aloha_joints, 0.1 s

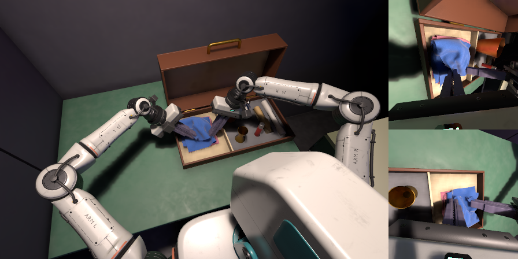R joints 119 25 -117 85 -40 66 52, 477 -29 884, -11 41 -91, 14 91 39, 2. L joints 108 40 -108 89 -40 62 45, 486 55 882, -10 -65 -75, 21 -75 63, 3. Torso joints 206. Base. Camera 80 128 1584, 52 -10 -85, -21 -98 -1
[1.881, 0.695, -1.877, 1.545, -0.692, 1.084, 0.782, 0.03, 2.077, 0.437, -2.041, 1.487, -0.705, 1.152, 0.902, 0.02, 0.206, 0.000, 0.000, 0.000]

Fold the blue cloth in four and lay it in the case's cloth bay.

[1.865, 0.682, -1.880, 1.531, -0.684, 1.107, 0.776, 0.00, 2.031, 0.405, -2.040, 1.420, -0.670, 1.220, 0.885, 0.00, 0.206, 0.000, 0.000, 0.000]
